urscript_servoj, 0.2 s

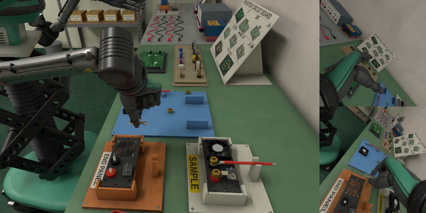R joints -10 57 35 86 95 -95 -81, 355 -517 92, 1 1 -100, 44 90 1, 0, tips 15 37 124, 16 56 125, 7 44 64, -10 41 58, -21 41 52. L joints 4 15 -23 144 6 -58 97, 447 10 267, 41 -89 -21, -89 -45 13, 96, tips 15 12 123, 21 -106 124, 4 -106 125, -13 -107 122, -28 -104 102. Torso joints 235. Camera 301 -926 399, 21 80 -56, 96 -27 -3
servoj([-0.1758, 0.9899, 0.6038, 1.5039, 1.6572, -1.6536, -1.4168]) # right
rq_move(255) # right
set_thumb([0.015, 0.037, 0.124]) # right
set_index([0.016, 0.056, 0.125]) # right
set_middle([0.007, 0.044, 0.064]) # right
set_ring([-0.010, 0.041, 0.058]) # right
set_little([-0.021, 0.041, 0.052]) # right
servoj([0.0647, 0.2573, -0.4057, 2.5062, 0.1036, -1.0094, 1.6847]) # left
rq_move(0) # left
set_thumb([0.015, 0.012, 0.123]) # left
set_index([0.021, -0.106, 0.124]) # left
set_middle([0.004, -0.106, 0.125]) # left
set_ring([-0.013, -0.107, 0.122]) # left
set_little([-0.028, -0.104, 0.102]) # left
set_torso([0.235])

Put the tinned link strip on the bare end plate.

servoj([-0.1959, 1.0309, 0.6656, 1.3378, 1.6648, -1.7516, -1.6150]) # right
set_thumb([0.016, 0.045, 0.121]) # right
set_index([0.017, 0.048, 0.122]) # right
set_ring([-0.011, 0.042, 0.058]) # right
set_little([-0.021, 0.040, 0.053]) # right
servoj([0.0646, 0.2566, -0.4062, 2.5063, 0.1023, -1.0099, 1.6850]) # left
